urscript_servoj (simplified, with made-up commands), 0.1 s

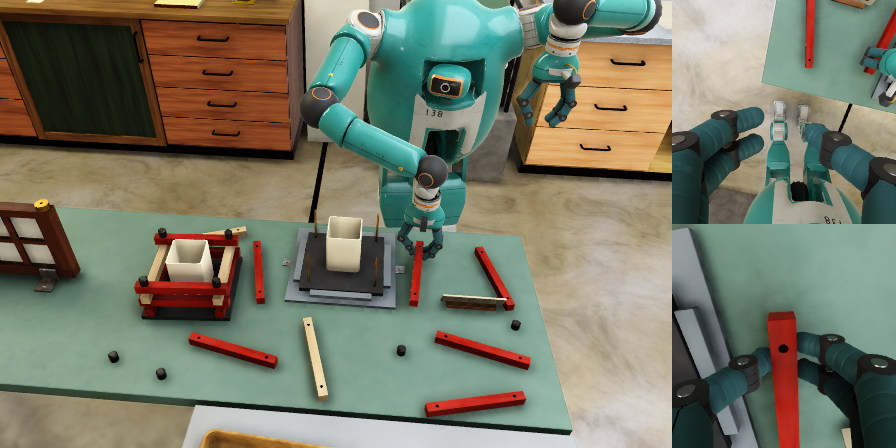R joints 78 45 -76 85 83 -79 -18, 501 -145 44, -1 0 -100, 28 96 0, 12, tips 0 -15 144, 12 14 146, -12 14 146. L joints 115 48 -73 81 -68 103 -28, 466 87 380, 0 0 -100, 0 -100 0, 30, tips 0 24 146, 12 -23 147, -12 -23 147. Torso joints 485. Base. Camera 1428 -452 945, -75 8 -65, 10 100 1
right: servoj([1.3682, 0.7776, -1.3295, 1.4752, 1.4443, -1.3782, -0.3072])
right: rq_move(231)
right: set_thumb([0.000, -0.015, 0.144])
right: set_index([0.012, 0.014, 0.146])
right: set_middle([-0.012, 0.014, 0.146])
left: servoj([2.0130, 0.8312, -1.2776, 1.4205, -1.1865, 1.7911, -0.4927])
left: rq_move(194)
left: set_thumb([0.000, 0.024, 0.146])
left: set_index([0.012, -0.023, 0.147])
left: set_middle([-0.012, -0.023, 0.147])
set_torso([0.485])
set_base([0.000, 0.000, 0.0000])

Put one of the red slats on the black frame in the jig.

right: servoj([1.3943, 0.7972, -1.3037, 1.5008, 1.4672, -1.4192, -0.1743])
right: rq_move(255)
right: set_thumb([0.000, 0.010, 0.132])
right: set_index([0.012, -0.006, 0.137])
right: set_middle([-0.012, -0.006, 0.137])
left: rq_move(195)
